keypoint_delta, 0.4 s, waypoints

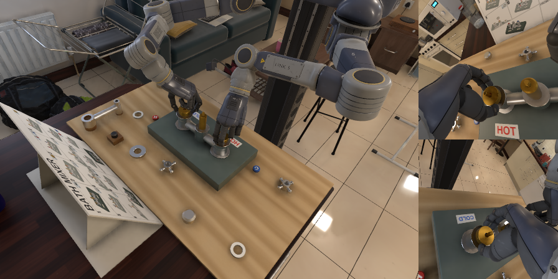R -41 582 684, 2 100 0, 100 -2 7, 37, tips 14 21 124, 24 74 125, 6 74 125, -10 40 66, -22 39 59. L 85 584 568, 0 100 -1, 36 1 93, 38, tips 16 -21 125, 24 -74 125, 6 -74 125, -10 -41 66, -22 -39 60. Base. Camera 713, 5 73 68, 100 -7 0

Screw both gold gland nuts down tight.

R500501501521499523476500473t502510498i499492499m500493499r500500495l502500496 L500500500512500470486501534t500489498i499507499m500507498r500500495l501499496 B500500500
